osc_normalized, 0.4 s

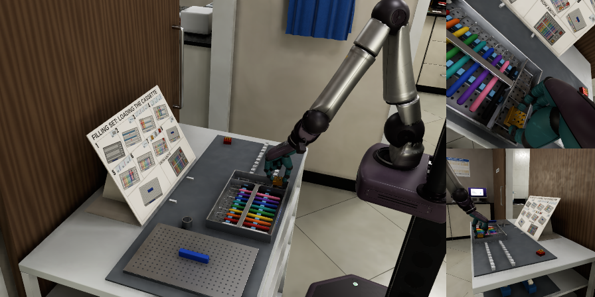R 384 180 915, -11 -7 -99, 98 15 -12, 15, tips 15 26 124, 15 66 125, 6 45 63, -10 43 56, -22 42 50. Base. Camera 58 1297 1646, 38 -79 -48, -89 -45 5

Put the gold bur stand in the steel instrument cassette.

[0.013, 0.006, -0.094, -0.023, 0.106, 0.000, 0.99, 0.000, 0.000, 0.000, 0.000, 0.000, 0.000, 0.000, 0.000, 0.000, 0.000, 0.000, 0.000, 0.000, 0.000, 0.000, 0.000, 0.000, 0.000]
